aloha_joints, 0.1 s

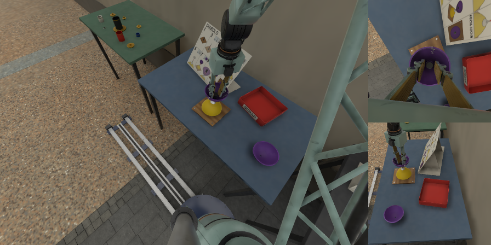R joints -48 35 113 0 32 170, 502 517 166, 0 0 -100, 85 -53 0, 36. Torso joints 147. Camera 24 258 758, 33 35 -88, 73 -68 0
[-0.831, 0.616, 1.967, 0.000, 0.559, 2.960, 0.20, 0.147]

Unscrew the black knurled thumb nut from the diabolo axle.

[-0.831, 0.616, 1.967, 0.000, 0.559, 2.957, 0.00, 0.147]
